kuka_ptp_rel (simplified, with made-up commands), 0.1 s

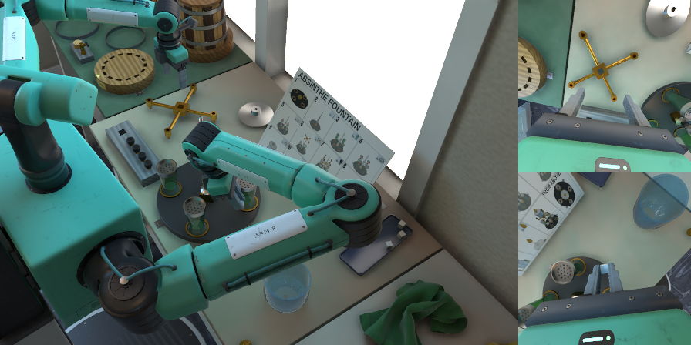R joints 101 23 -98 129 -94 98 -29, 417 -78 162, 25 -25 -94, -72 -70 0, 15. L joints 120 65 -123 106 100 -82 37, 545 399 171, 0 0 -100, 0 -100 0, 74. Torso joints 587. Base. Camera -41 -707 1174, 42 50 -76, 78 -63 1

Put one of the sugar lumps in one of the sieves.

R: PTP_REL {A1 -0.12, A2 -3.49, A3 0.84, A4 -0.54, A5 1.87, A6 0.59, A7 4.98}
R: GRIP(12.3)
